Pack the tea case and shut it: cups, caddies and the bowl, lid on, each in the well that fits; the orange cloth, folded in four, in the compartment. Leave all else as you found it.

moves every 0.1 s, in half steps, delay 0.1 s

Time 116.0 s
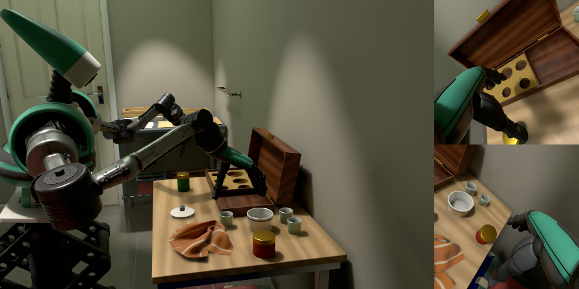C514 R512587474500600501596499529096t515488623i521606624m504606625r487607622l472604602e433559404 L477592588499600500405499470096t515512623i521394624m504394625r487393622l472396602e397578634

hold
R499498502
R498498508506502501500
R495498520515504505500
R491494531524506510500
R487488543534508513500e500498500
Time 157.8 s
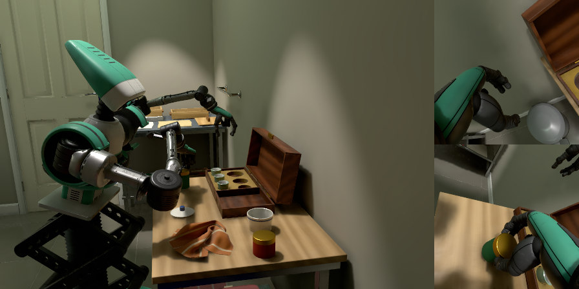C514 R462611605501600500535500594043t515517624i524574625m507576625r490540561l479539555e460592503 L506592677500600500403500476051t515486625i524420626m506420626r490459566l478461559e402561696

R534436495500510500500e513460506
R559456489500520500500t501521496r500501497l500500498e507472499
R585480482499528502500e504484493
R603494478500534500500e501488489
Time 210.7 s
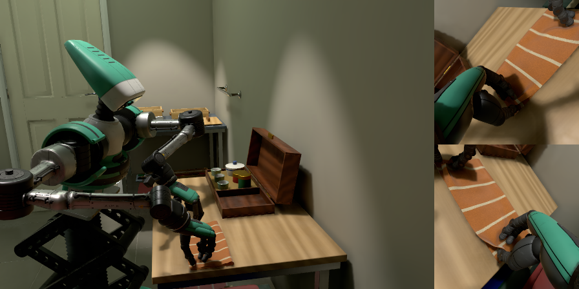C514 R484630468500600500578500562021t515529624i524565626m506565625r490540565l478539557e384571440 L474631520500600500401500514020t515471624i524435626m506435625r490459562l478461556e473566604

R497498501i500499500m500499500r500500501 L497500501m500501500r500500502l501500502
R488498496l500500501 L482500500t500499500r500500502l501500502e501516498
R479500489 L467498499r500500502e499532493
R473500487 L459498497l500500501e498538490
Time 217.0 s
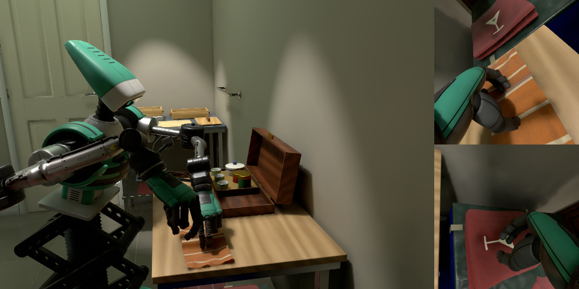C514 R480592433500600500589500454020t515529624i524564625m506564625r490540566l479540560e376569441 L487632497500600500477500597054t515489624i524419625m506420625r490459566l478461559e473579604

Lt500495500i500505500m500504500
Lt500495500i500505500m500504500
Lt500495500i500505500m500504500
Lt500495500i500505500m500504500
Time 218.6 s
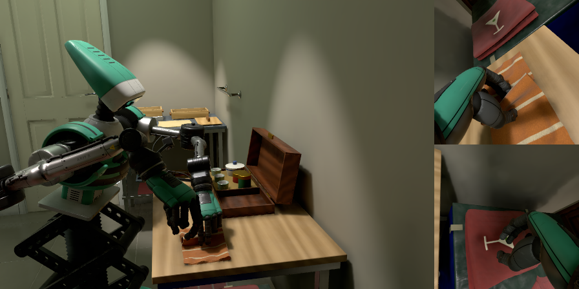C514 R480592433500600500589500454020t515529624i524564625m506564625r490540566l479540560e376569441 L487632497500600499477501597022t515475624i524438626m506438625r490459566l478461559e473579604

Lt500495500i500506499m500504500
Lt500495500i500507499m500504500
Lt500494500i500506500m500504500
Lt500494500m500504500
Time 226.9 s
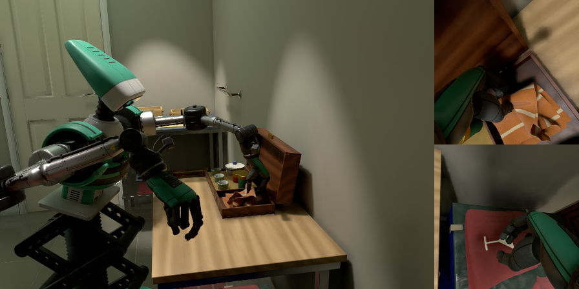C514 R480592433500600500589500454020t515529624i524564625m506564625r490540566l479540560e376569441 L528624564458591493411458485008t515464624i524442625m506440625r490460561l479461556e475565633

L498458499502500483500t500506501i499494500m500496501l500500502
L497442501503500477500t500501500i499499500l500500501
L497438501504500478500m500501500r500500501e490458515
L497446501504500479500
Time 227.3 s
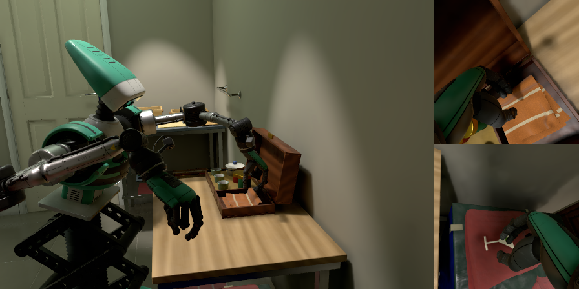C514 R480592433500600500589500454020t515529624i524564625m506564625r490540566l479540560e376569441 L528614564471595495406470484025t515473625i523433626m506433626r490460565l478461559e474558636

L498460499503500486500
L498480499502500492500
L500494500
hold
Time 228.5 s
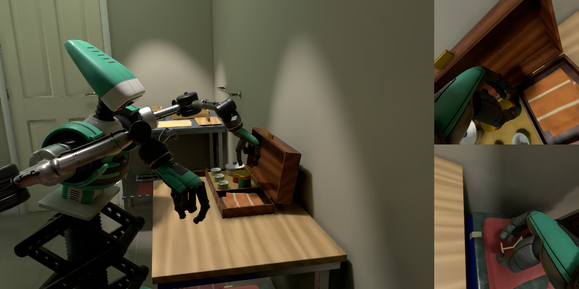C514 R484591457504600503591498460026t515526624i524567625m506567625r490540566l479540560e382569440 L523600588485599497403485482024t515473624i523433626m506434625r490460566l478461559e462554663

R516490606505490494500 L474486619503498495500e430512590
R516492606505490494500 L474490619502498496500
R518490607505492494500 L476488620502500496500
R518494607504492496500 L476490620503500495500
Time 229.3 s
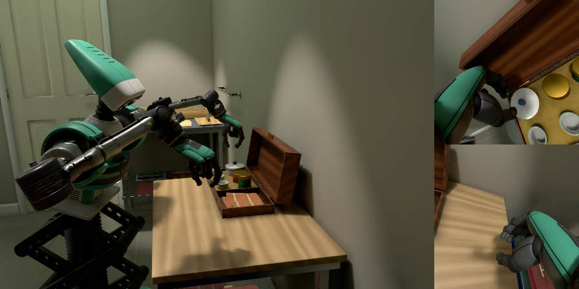C514 R491587501511599510596493472026t515526624i524567625m506567626r490540566l479540560e406566442 L513595637494600499402494480024t515473624i523433626m506434625r490460566l478461559e431563690

R518490607505490494500 L477488618503498495500
R518492607504490496500 L478488606503498495500
R517492605505492494500 L481490587502498496500
R517490605504492493500e580484554 L487494561
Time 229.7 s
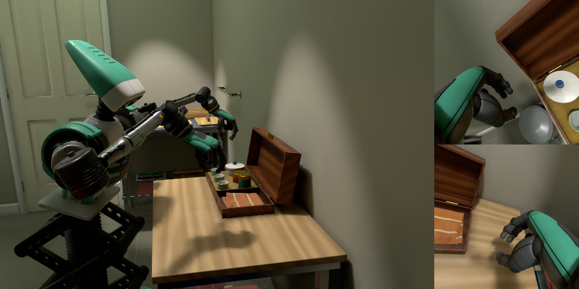C514 R495585528514598514597489478026t515526624i524567625m506567626r490540566l479540560e430562452 L507593664499600500402499478024t515473624i523433626m506434625r490460566l478461559e410571696

R520490604504490493500e575482560 L493496537501500498500
R526486605505490494500e572484567 L496498516
R532482601505490494500e564486568
R544474596507486490500e553488564 L500500500
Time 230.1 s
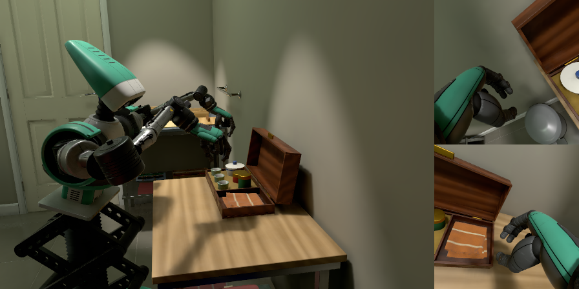C514 R500582551518597518598485485026t515526624i524567625m506567625r490540566l479540560e446558467 L505592671500600500402500478024t515473624i523433626m506434625r490460566l478461559e407572696

R555466592511482487500e544494560
R564458586512480486500e537496556
R570456580510480485500e532496556
R573454577510480485500e528494556
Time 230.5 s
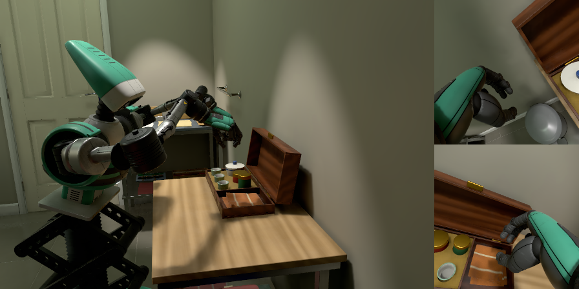C514 R512575571522594526597478497026t515526624i524567625m506567626r490540566l479540560e455557480 L505592671500600500402500478024t515473624i523433626m506434625r490460566l478461559e407572696

R576452576512480486500e526496560
R576454576512480486500e524500564 Le503506499
R575458573512480486500e522502567
R576472563511484487500e519504565
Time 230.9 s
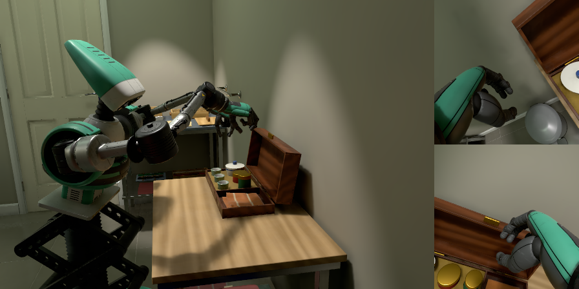C514 R528565589525590537595469510026t515526624i524567625m506567626r490540566l479540560e460556495 L505592671500600500402500478024t515473624i523433626m506434625r490460566l478461559e408573696

R577486547508488493500
R576506531504494497500
R572520516501498503500
R563524509500500504500
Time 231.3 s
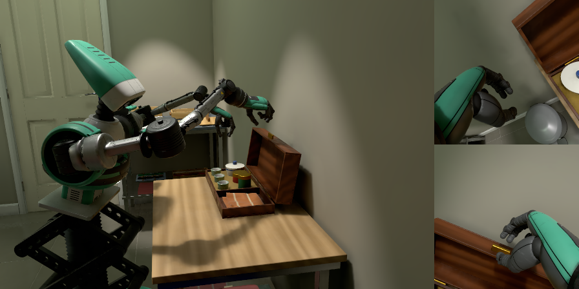C514 R544564600524588541593467516026t515526624i524567625m506567626r490540566l479540560e463557510 L505592671500600500402500478024t515473624i523433626m506434625r490460566l478461559e408573696

R549520504501502503500e502498546
R527510500502502501500e500494522
R510500494
hold
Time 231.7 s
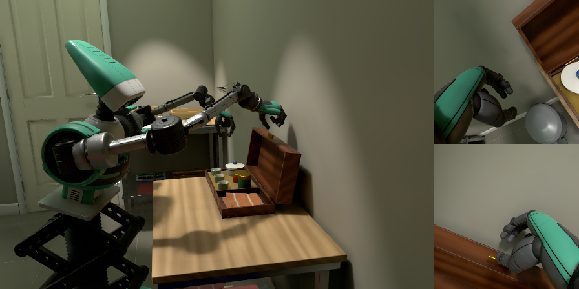C514 R552568601521588542594470516026t515526624i524567625m506567626r490540566l479540560e463557516 L505592671500600500402500478024t515473624i523433626m506434625r490460566l478461559e408573696

hold
hold
R500500500
R498508499
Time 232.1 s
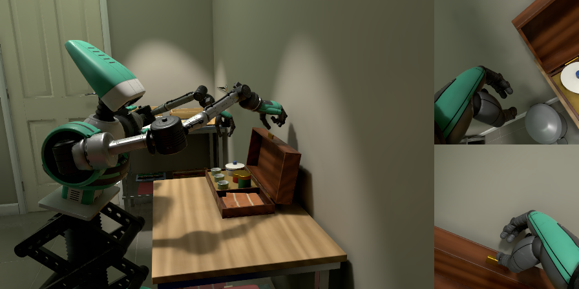C514 R553568601522588542594469516026t515526624i524567625m506567626r490540566l479540560e463557516 L505592671500600500402500478024t515473624i523433626m506434625r490460566l478461559e408573696

R492524498
R488536496
R487538498
R491528500
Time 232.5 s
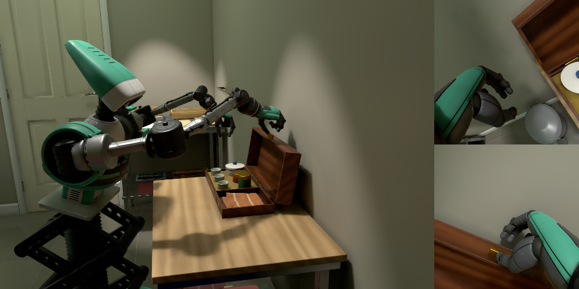C514 R551573600522588542594469515026t515526624i524567625m506567626r490540566l479540560e463560513 L505592671500600500402500478024t515473624i523433626m506434625r490460566l478461559e408573696

R496512500
hold
hold
Rt499502501i500495500m500495500
hold
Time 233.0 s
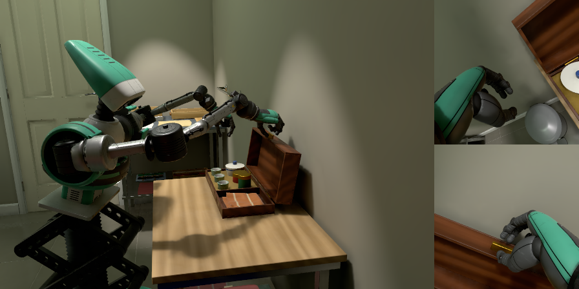C514 R550576600522588542594469516023t516529624i524567625m506567626r490540566l479540560e464562511 L505592671500600500402500478024t515473624i523433626m506434625r490460566l478461559e408573696

Rt499503501i500495500m500495500
Rt499503500i500495500m500494500
Rt499504500i500495500m500495500
Rt499499500i500495500m500494500
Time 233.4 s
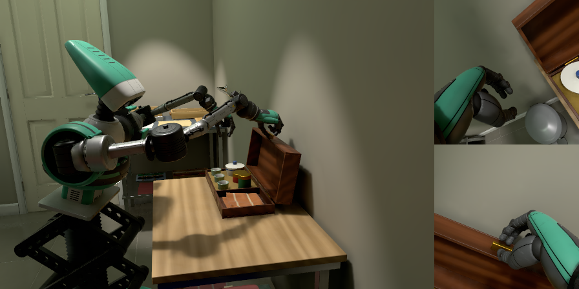C514 R550576600522588542594469516012t516533624i524560626m506560626r490540566l479540560e464562511 L505592671500600500402500478024t515473624i523433626m506434625r490460566l478461559e408573696

Ri500494500m500494500
Ri500494500m500494500
Rm500495500
Rt500504499i499498499m500499499r500500499
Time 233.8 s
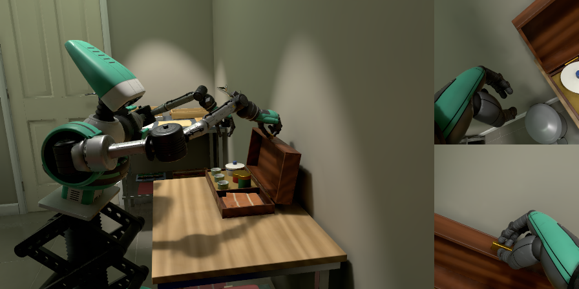C514 R550576600522588542594469516007t516533624i524555626m506554626r490540566l479540560e464562511 L505592671500600500402500478024t515473624i523433626m506434625r490460566l478461559e408573696

Rt500509498i499497498m500498498r500500497l500500498
Rt500513496i498495497m500497496
R486498497500500496500t500510498i499495498m500497498r500500497l501500497
R461494494501500489500t500507498i499496498r500500497e496496453
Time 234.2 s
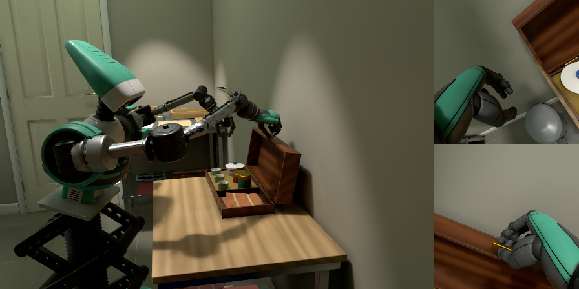C514 R550576600522588542594469516005t516535624i524556626m507554625r490540564l479540558e464562510 L505592671500600500402500478024t515473624i523433626m506434625r490460566l478461559e408573696

R436492490502500483500i499494498r500500497l501500498e493498434
R419496488503500481500t500506498m499495497r500500497l500500498e488504427
R412504487504500479500t500507498i498493498m499494497r500500497l500500498e486512430
R411512487503500477500t500508497l500500498e485520436
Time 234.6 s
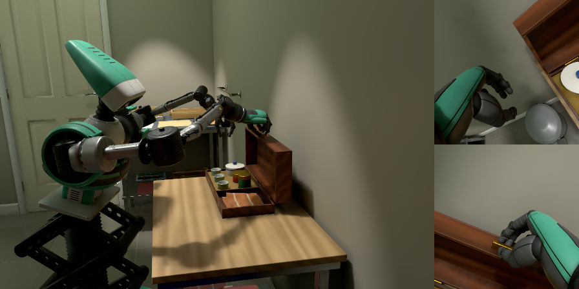C514 R536575598534583543589456514005t516536624i524556626m506554625r490540561l479540555e461562495 L505592671500600500402500478024t515473624i523433626m506434625r490460566l478461559e408573696

R412522487502498479500r500501497l500501498e485526445
R417528487502498479500l500501498e487532455
R420536487502500479500l500501498e487538462
R423544488504500478500e487544471
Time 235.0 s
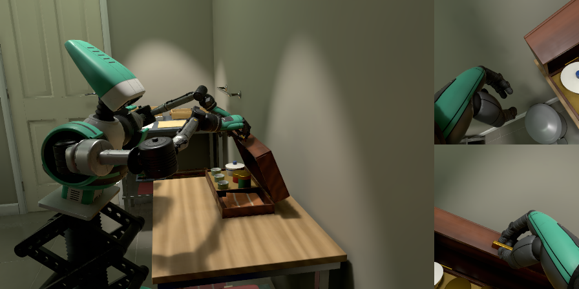C514 R518579595548575546579441513004t515536624i523555625m506554625r490541558l479541553e458569484 L505592671500600500402500478024t515473624i523433626m506434625r490460566l478461559e408573696

R428548488504500478500r499501499l500501499e487546476
R431556490502500479500e487552482
R437562491502500479500e488556487
R444568492503500477500t501510497i500497498m500496498r500502499e487558491
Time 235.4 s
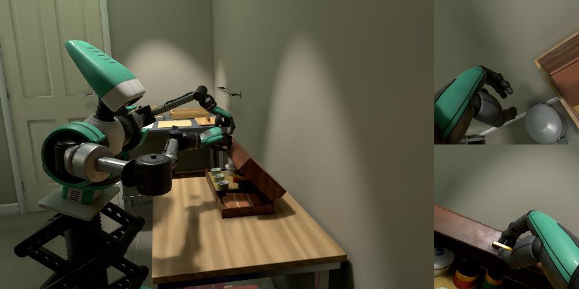C514 R502589592560564548568428511004t515535624i523553625m506554625r490541557l478542551e455580480 L505592671500600500402500478024t515473624i523433626m506434625r490460566l478461559e408573696

R450572493504500479500e487560496
R456574494504500484500e485554499
R462576495502500487500e484550501
R470570496501500489500t502512496i500499500m500497499e485544504
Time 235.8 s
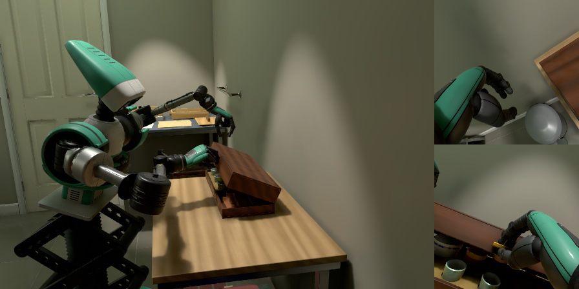C514 R492605591569553549557418509005t514534624i523553624m506554624r490543556l478542551e452592479 L505592671500600500402500478024t515473624i523433626m506434625r490460566l478461559e408573696

R481560497501500494500e488536505
R489550499500500496500e493528505
R493542501500500496500e495522506
R496538500500500496500e495518506
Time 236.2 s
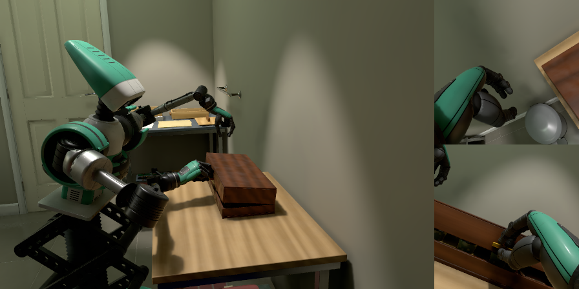C514 R488617590572548550551415509006t515533624i524553624m507556625r490543556l478542551e450599480 L505592671500600500402500478024t515473624i523433626m506434625r490460566l478461559e408573696

R499528502t502511497i499500500m499494498
Rt501506499m499495499r500500501
R506506501500500500500t500502500i500499500m499494498r500499502l501499501
hold
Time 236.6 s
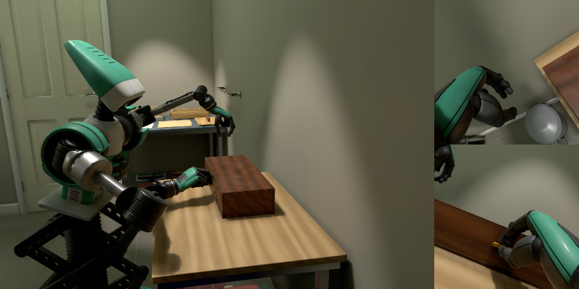C514 R486620590573546550549413508001t516539623i523553624m506557626r490543556l478542551e449601480 L505592671500600500402500478024t515473624i523433626m506434625r490460566l478461559e408573696

hold
R504506502i499500500m500497499
R500506500t500501500i499501500m500500501r500501499l500501499
R497506501t500499500i500501500m500501500
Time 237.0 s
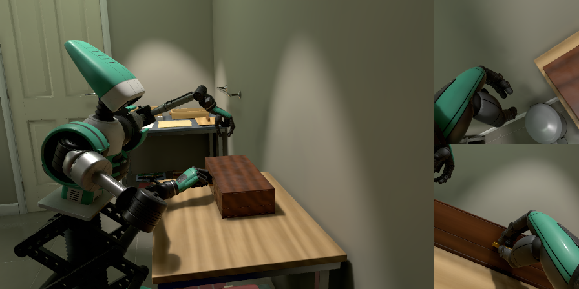C514 R486621590573546550549413508002t516539623i523553625m507558627r490542558l479541552e449601480 L505592671500600500402500478024t515473624i523433626m506434625r490460566l478461559e408573696

R492504498t500497500i500502499m500501499
R477498497t500496500i500502500m500501499
R464488496498502504500t500496500i500503500m500501499
R469472496491506518500t500495501i500507501m500506499r500499502l500498502e506488501
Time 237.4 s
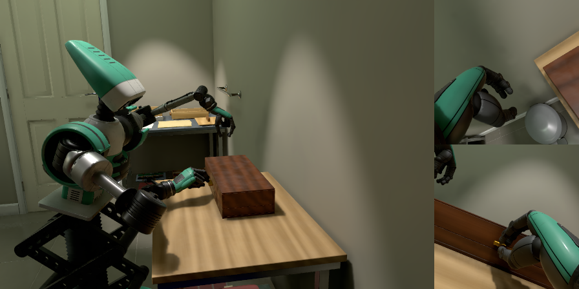C514 R482621589573547550550414508007t516536623i523555624m507560626r490543557l478542551e449602480 L505592671500600500402500478024t515473624i523433626m506434625r490460566l478461559e408573696

R483456498482508531500t499496501i501507500m500505499r500498506l500499503e518474509
R489442504479510538500t499496501l501498506e526468520
R492438503477510542500i500503501r500499503e530468533
R490434502475510541500m500499500r500500502l500500503e534466544
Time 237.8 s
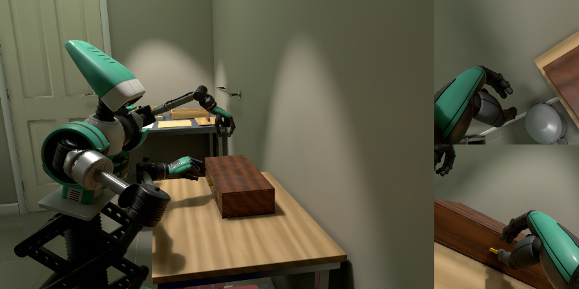C514 R478610588560572536572432515018t515531624i524563625m507565625r490541562l479539557e453596484 L505592671500600500402500478024t515473624i523433626m506434625r490460566l478461559e408573696

R490438502475510541500r500500502l500500502e535468555
R492436503475510541500l500500502e534466566
R494438504477512542500r500500502e534448566
R494442504477510542500e529424557
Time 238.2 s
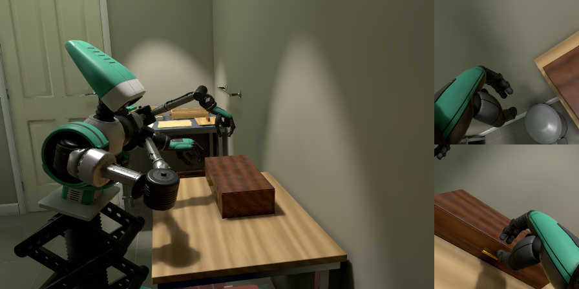C514 R476598588540590519588457519018t515530624i523563626m507564625r490541564l479539559e459591493 L505592671500600500402500478024t515473624i523433626m506434625r490460566l478461559e408573696

R495446502479510538500r500499502e521414547
R493456501483508530500e513426531
R495470502487504521500e506444519
R497484501495502511500e503470508
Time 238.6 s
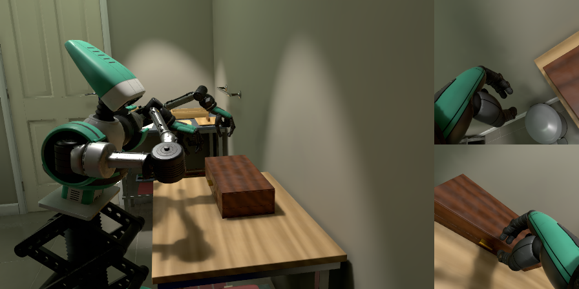C514 R473588588515599503597485517018t515530624i523563626m507564625r490540566l479539559e464572504 L505592671500600500402500478024t515473624i523433626m506434625r490460566l478461559e408573696

hold
hold
hold
hold
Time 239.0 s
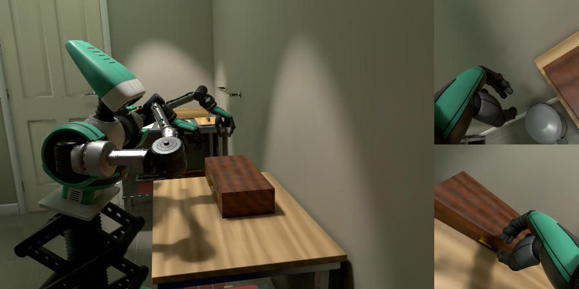C514 R473587588514599502598486516018t515530624i523563626m507564625r490540566l479539559e464571504 L505592671500600500402500478024t515473624i523433626m506434625r490460566l478461559e408573696

hold
hold
hold
hold
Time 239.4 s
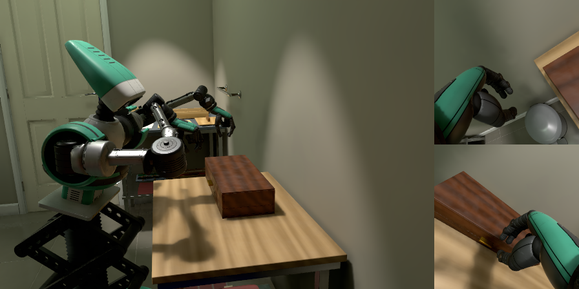C514 R473587588514599502598486516018t515530624i523563626m507564625r490540566l479539559e464571504 L505592671500600500402500478024t515473624i523433626m506434625r490460566l478461559e408573696

hold
hold
hold
hold
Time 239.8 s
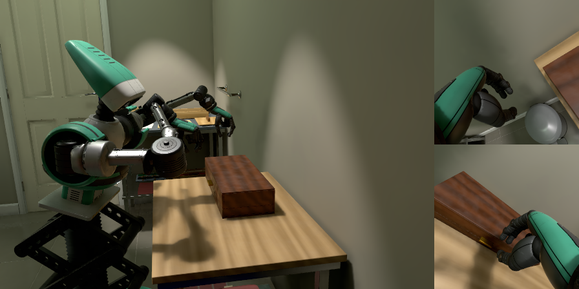C514 R473587588514599502598486516018t515530624i523563626m507564625r490540566l479539559e464571504 L505592671500600500402500478024t515473624i523433626m506434625r490460566l478461559e408573696

done
